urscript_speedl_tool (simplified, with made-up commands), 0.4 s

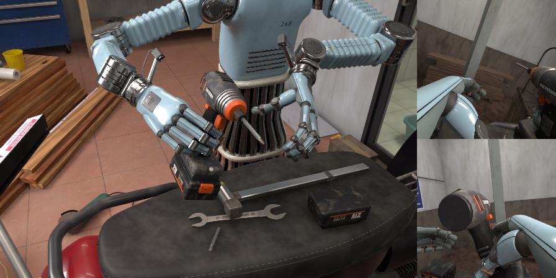R 2 408 632, 72 67 16, 38 -19 -91, 36, tips 16 63 127, 24 116 128, 7 116 128, -11 117 123, -27 114 106. L 130 416 661, -83 50 -23, -29 -4 96, 108, tips 16 -11 120, 25 -170 118, 7 -170 118, -11 -171 113, -28 -167 90. Camera 598, 0 55 83, 100 0 0

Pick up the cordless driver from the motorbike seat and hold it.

right: speedl(in_tool([0.105, 0.009, 0.035, -0.15, 0.67, 0.05]), a=5)
right: rq_move(207)
right: set_thumb([0.000, 0.000, 0.000])
right: set_index([0.000, 0.000, 0.000])
right: set_middle([0.000, 0.000, 0.000])
right: set_ring([0.000, 0.000, 0.000])
right: set_little([0.000, 0.000, 0.000])
left: speedl(in_tool([0.000, 0.001, 0.000, 0.00, 0.00, 0.00]), a=5)
left: rq_move(0)
left: set_thumb([0.000, 0.000, 0.000])
left: set_index([0.000, 0.000, 0.000])
left: set_middle([0.000, 0.000, 0.000])
left: set_ring([0.000, 0.000, 0.000])
left: set_little([0.000, 0.000, 0.000])
